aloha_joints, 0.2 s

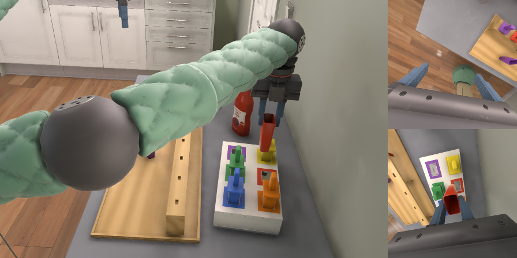R joints 114 25 -110 68 -67 89 -30, 959 -143 232, 0 0 -100, 93 -36 0, 30. L joints 132 65 -107 108 112 -105 43, 658 419 331, 0 0 -100, 0 -100 0, 110. Torso joints 581. Camera 576 -798 690, 23 80 -56, 97 -25 4
[2.296, 1.137, -1.866, 1.882, 1.962, -1.825, 0.750, 1.00, 1.989, 0.429, -1.919, 1.182, -1.166, 1.560, -0.522, 0.27, 0.581]

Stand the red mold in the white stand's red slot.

[2.296, 1.138, -1.866, 1.882, 1.962, -1.825, 0.750, 1.00, 1.946, 0.446, -1.930, 1.172, -1.191, 1.525, -0.524, 0.26, 0.581]
